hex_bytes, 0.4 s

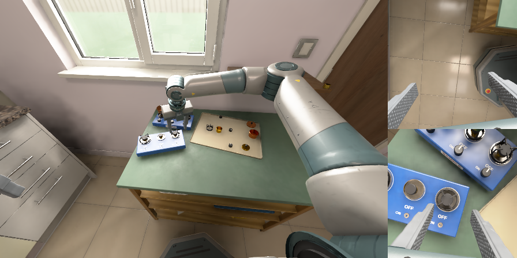R -83 464 492, -9 97 22, 93 0 36, 67. L -503 329 113, 0 100 0, 99 0 17, 128. Base. Head -10 43. Camera 1354, 0 69 73, 100 0 0

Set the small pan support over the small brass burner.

7E1BC08377C39018B779F800800800800800800000800800800800800
